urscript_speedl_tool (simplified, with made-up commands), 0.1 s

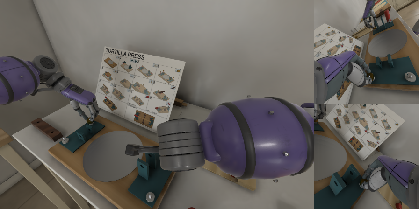R 35 378 251, -1 100 0, 16 0 99, 11, tips 14 33 125, 23 56 124, 7 62 125, -10 40 66. L -274 378 432, 0 100 1, -100 0 4, 11, tips 15 -33 124, 24 -61 126, 6 -57 124, -10 -40 66. Base. Camera 446, 0 59 81, 100 0 0

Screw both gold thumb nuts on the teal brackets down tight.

right: speedl(in_tool([0.000, 0.000, 0.000, 0.00, 0.04, 0.21]), a=5)
right: rq_move(222)
right: set_thumb([0.007, 0.010, 0.000])
right: set_index([0.000, 0.000, 0.000])
right: set_middle([0.005, 0.000, 0.011])
right: set_ring([0.000, 0.000, 0.000])
left: speedl(in_tool([0.001, -0.004, -0.004, 0.01, -0.03, 0.18]), a=5)
left: rq_move(223)
left: set_thumb([0.000, 0.000, 0.000])
left: set_index([0.000, 0.000, 0.000])
left: set_middle([0.004, -0.012, 0.002])
left: set_ring([0.000, 0.000, 0.000])
set_base([0.000, 0.000, 0.00])
